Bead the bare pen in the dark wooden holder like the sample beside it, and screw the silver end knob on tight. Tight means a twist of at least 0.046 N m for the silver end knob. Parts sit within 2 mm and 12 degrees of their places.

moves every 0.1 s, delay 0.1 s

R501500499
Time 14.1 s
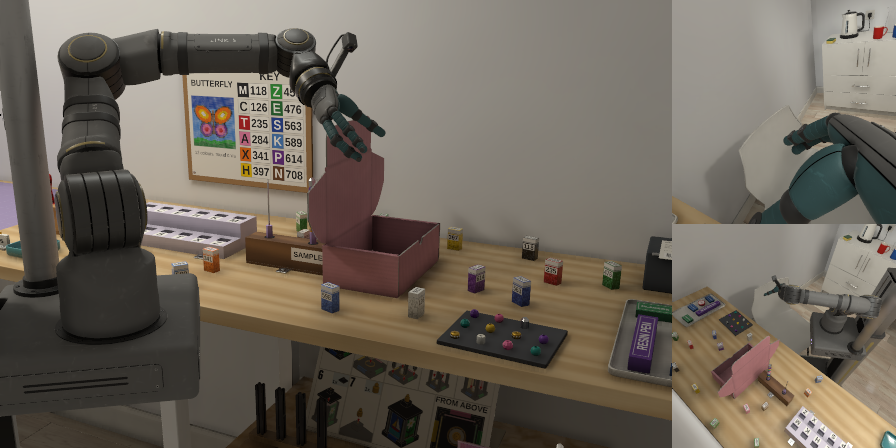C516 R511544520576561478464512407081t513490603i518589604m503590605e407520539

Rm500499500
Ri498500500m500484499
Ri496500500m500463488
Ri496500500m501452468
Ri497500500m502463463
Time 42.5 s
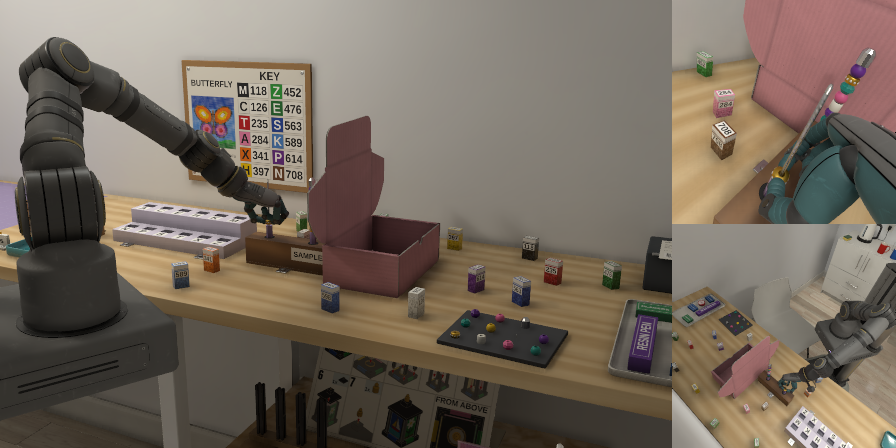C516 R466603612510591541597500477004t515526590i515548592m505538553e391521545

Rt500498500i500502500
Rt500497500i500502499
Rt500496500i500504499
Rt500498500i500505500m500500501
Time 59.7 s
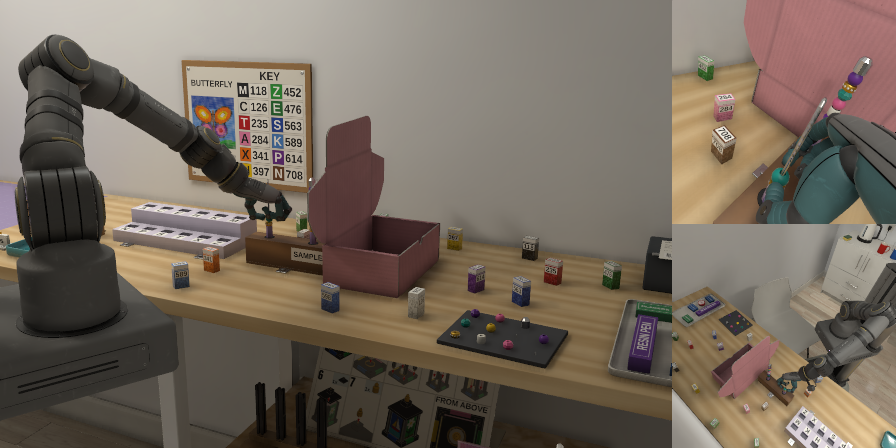C516 R466601612509591541598500478011t514523590i514556592m506537562e391520545

R497486482500501500500
R495481469499506500500i500502500
R494482460498512501500
R494487457497518502500
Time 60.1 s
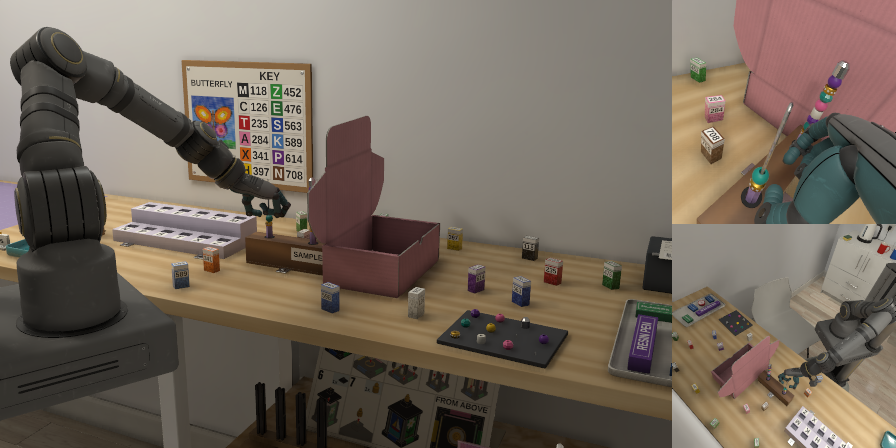C516 R465597607511591541597500476014t514521590i514558592m506537562e389518541

R495492457497522502500
R496496458496524503500
R497498458496526503500
R500499456496526503500
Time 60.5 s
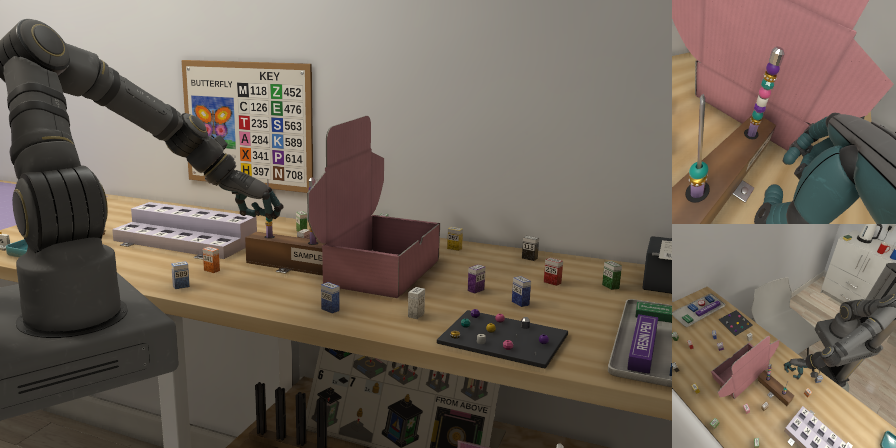C516 R463595592517592534588501452015t514521590i514558592m506537562e384514536

R503498451496526502500
R511496444497524501500
R518494437499522500500e502489487
R527492434501517498500e505487485
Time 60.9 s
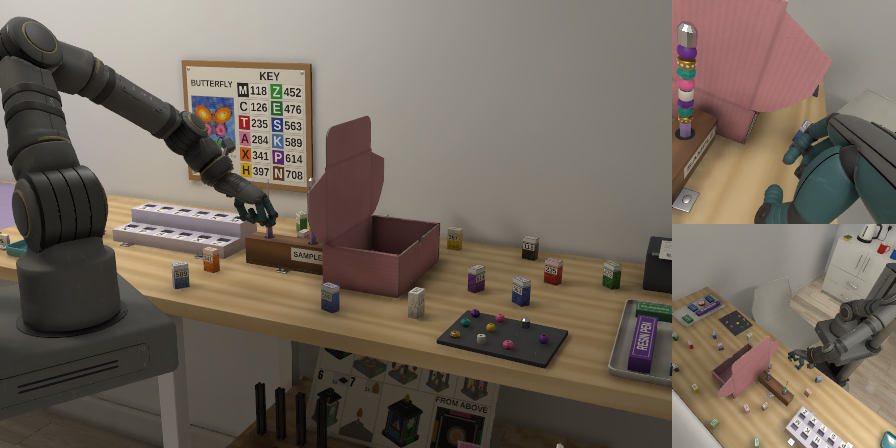C516 R465594579523593527575501434015t514521590i514558592m506537562e383514534

R534491433502512497500e507486484
R539490435503507496500e508487485
R544490438504504495500e511489488
R549493442504502495500
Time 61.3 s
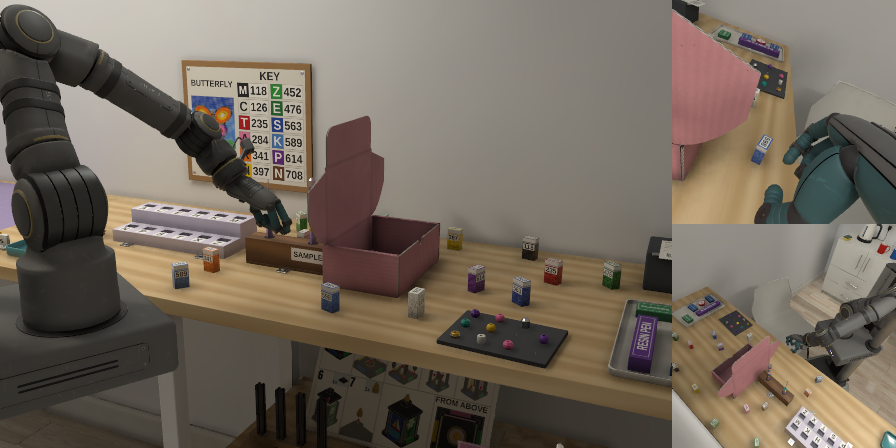C516 R474591559529592526566501425015t514521590i514558592m506537562e385510530

R554496447503502495500
R560501453503502496500
R564506460502503496500
R568511468502504497500
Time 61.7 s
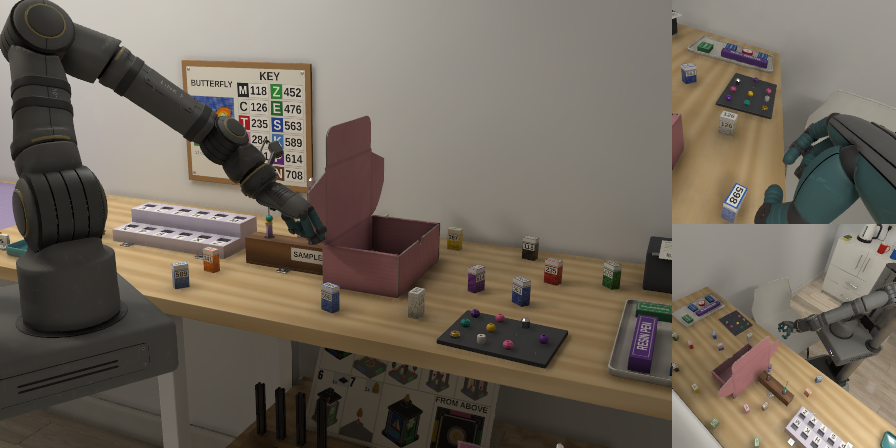C516 R490590544534590529564500423015t514521590i514558592m506537562e391507529

R570515475501506498500
R572519482500507499500
R573522487500508500500
R573525492500508501500
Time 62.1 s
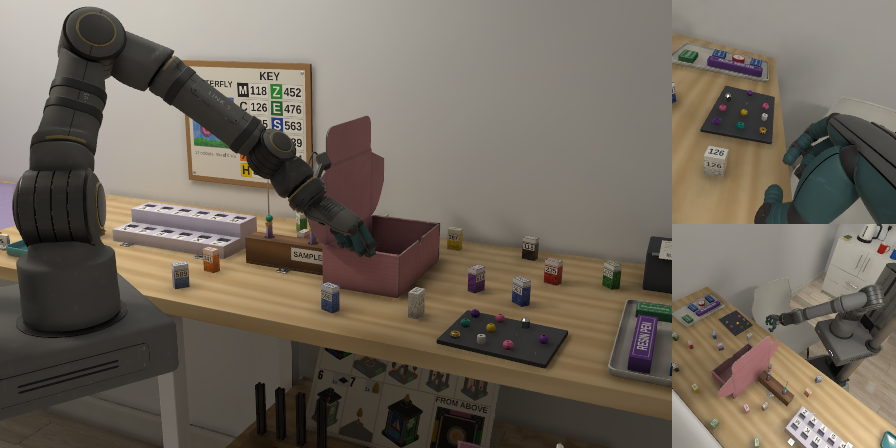C516 R511594536537589527560500420015t514521590i514558592m506537562e408510536

R573528495500508502500
R573529497499509502500
R571530498499509502500
R567531499499508502500
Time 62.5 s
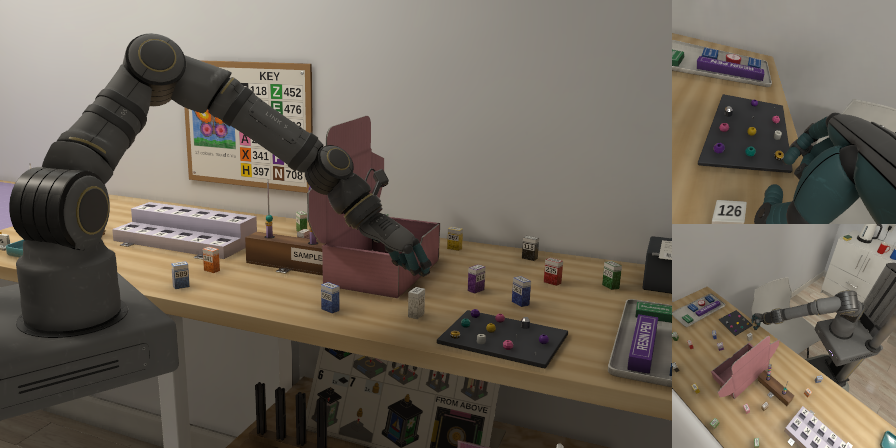C516 R533602534538590523552499415015t514521590i514558592m506537562e429520540

R560532499500507502500
R544532500
R527529500501503501500
R512521501
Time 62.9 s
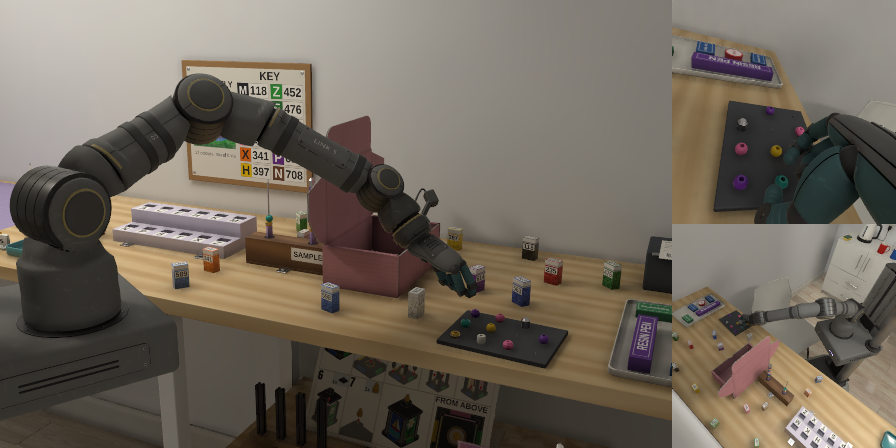C516 R550611533538591519546499411015t514521590i514558592m506537562e446535539

R504512501
hold
hold
hold
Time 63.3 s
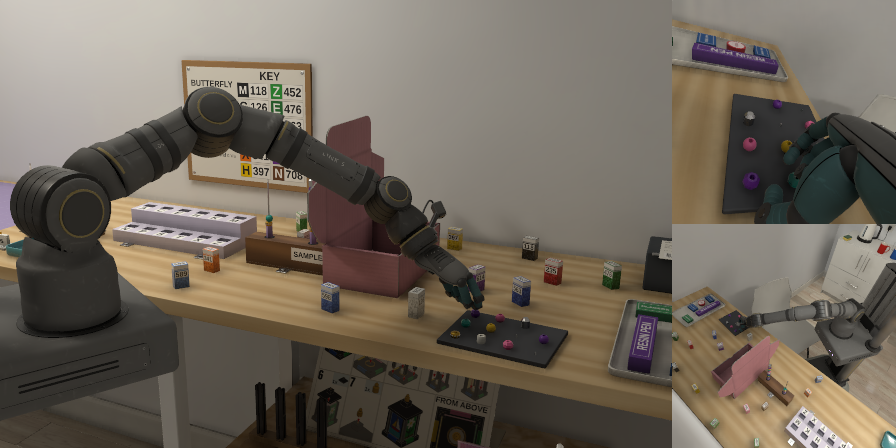C516 R552615533538591519545500411015t514521590i514558592m506537562e450540539

hold
hold
R500500500
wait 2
R505504504
R511508507500501500500
R514512508
R514514507
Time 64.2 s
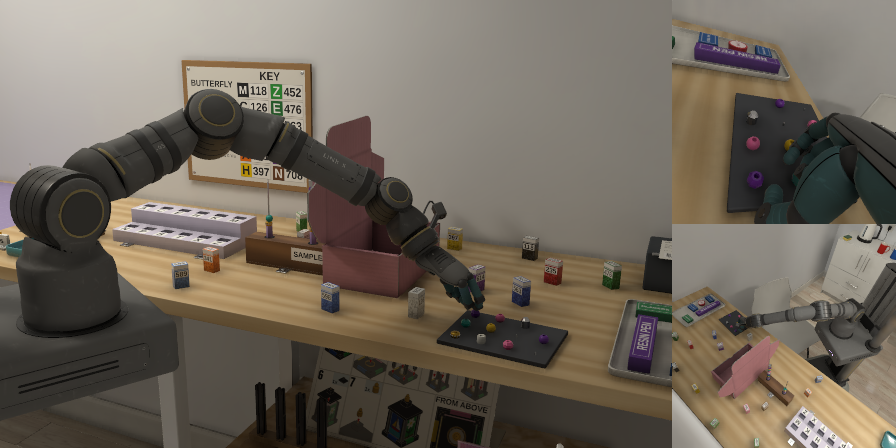C516 R553616534538591519545500411015t514521590i514558592m506537562e450542538

R509514505
R505513502
R502510501
hold
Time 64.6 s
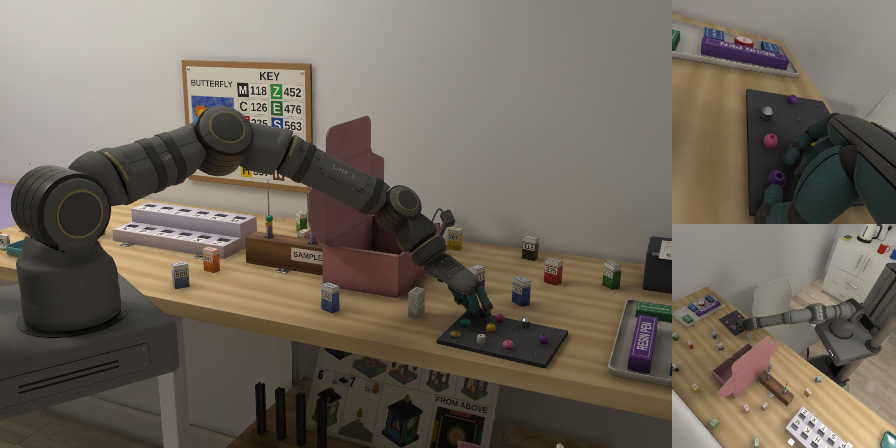C516 R556621536538591519544500410015t514521590i514558592m506537562e454548537

hold
Rt500503500i500497500
Rt500505500i500495500
hold
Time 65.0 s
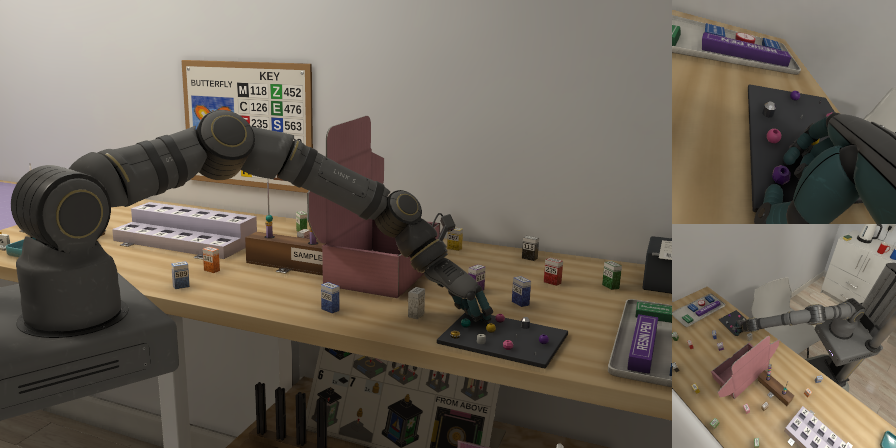C516 R556622536538591519545500410014t514521590i514558592m506537562e454549537

Ri501495500
Ri501495500
Rt500501500i500495500
Rt500502500i500495500
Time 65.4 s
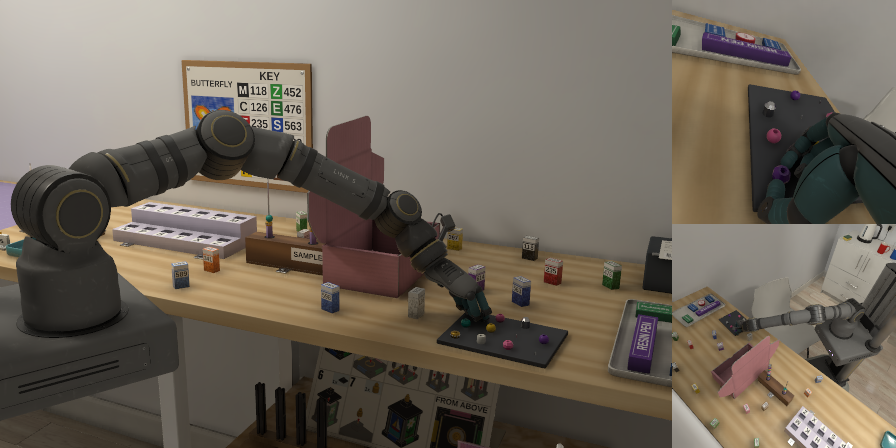C516 R556622536538591519545500410006t514526590i515552592m506537562e454549537

Rt500499499i500499499
Rt501502498i501497498m500500498
Rt501503498i501497497m500500497
Rt501505498i501496498
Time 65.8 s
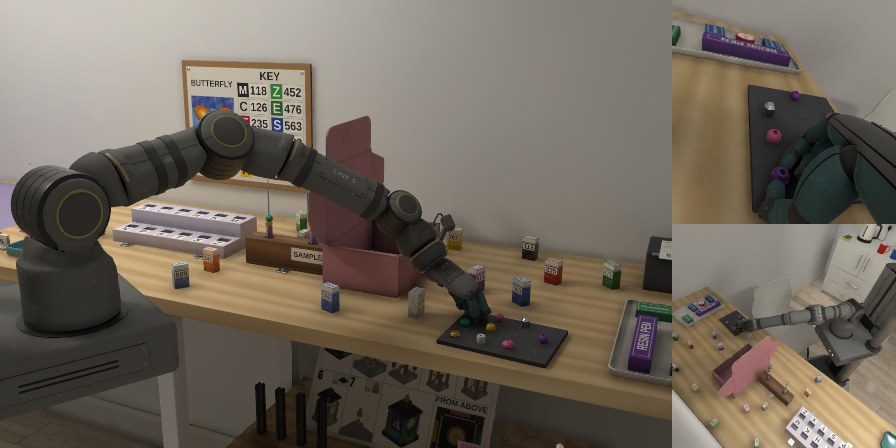C516 R556622536538591519545500410006t514525590i515550592m506537562e454549537

Rm500500497
Rt500504499
Ri500496499m500500497
hold
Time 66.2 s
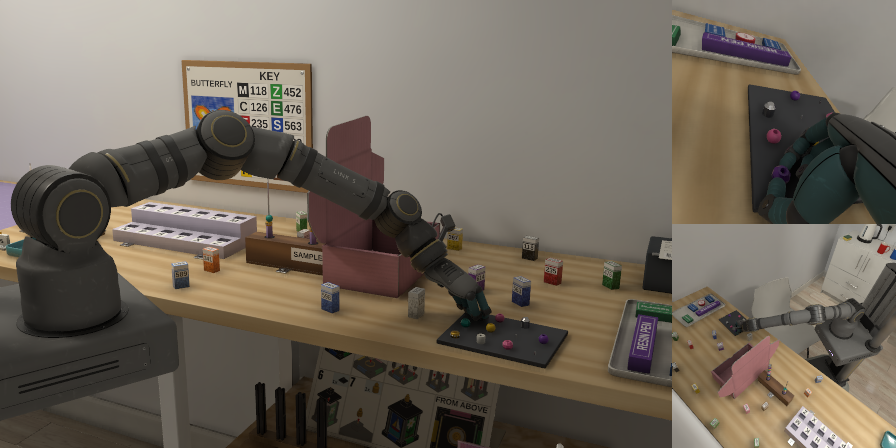C516 R556622536538591519545500410005t515526590i516549591m506537558e454549537

hold
Rt500505499i501495498m500500498
R500498499
R500493499
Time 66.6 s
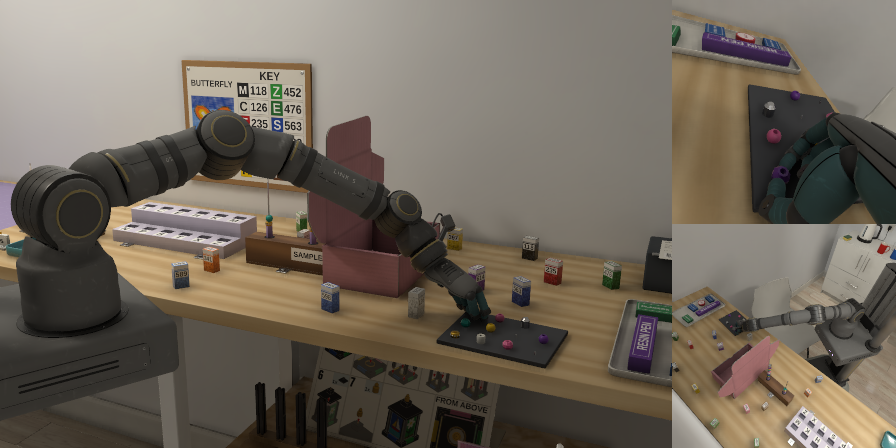C516 R556622536538591519545500410004t515526590i515549592m506537556e454549537

R500485499m500500498
R496474499
R490466499
R472463497500500499500
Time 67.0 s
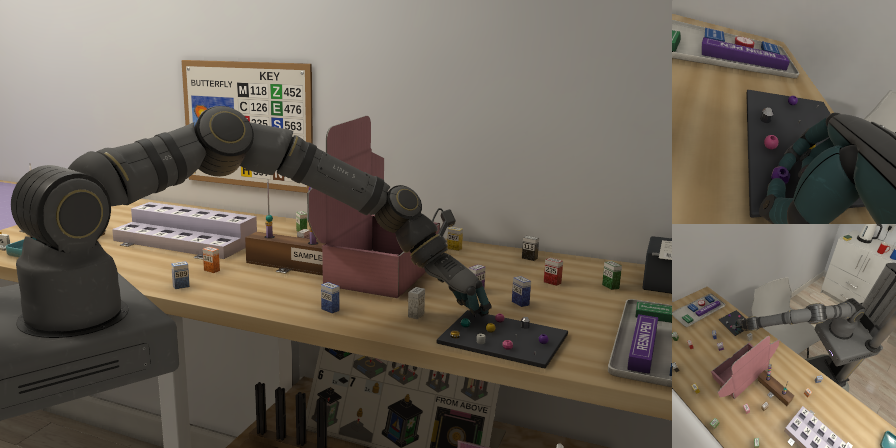C516 R556617536538591519545500410004t514526590i515549592m506537553e452544538

R454465495500500498500
R438468494501500498500e446445513
R430472492501500498500e440447509
R427473492501500498500
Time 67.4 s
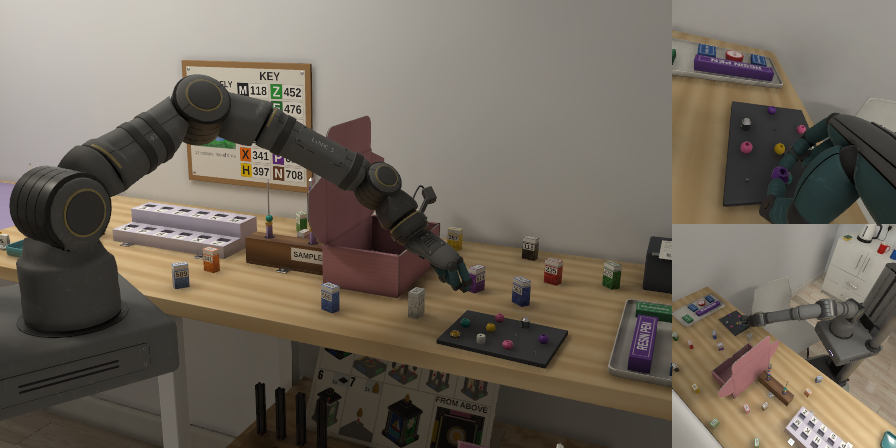C516 R544606535540590520545499411004t514526590i515549592m506537553e438529542

R426475492
R426475494501500499500
R426476497501500499500
R426477503
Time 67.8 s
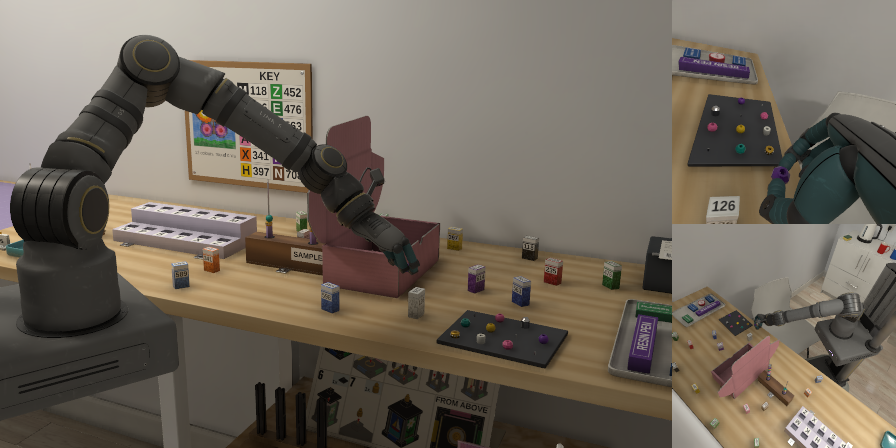C516 R522598533542588521545499411004t514526590i515549592m506537553e418517541

R427479510500500500500
R428481519500499501500
R431484527499498502500
R435487536498498503500
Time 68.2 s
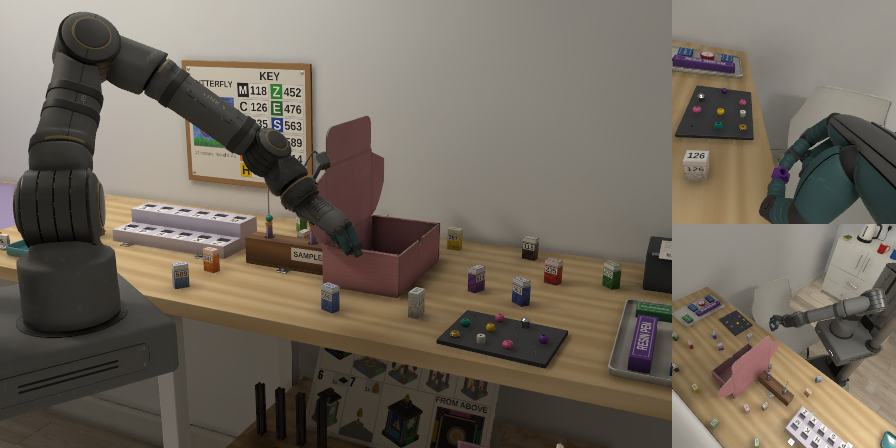C516 R500592537542588522546500411004t514526590i515549592m506537553e398511536

R440489544498498504500e462494479
R446492552497497505500e473498486
R451494558497496505500e482501493
R456495563497494505500
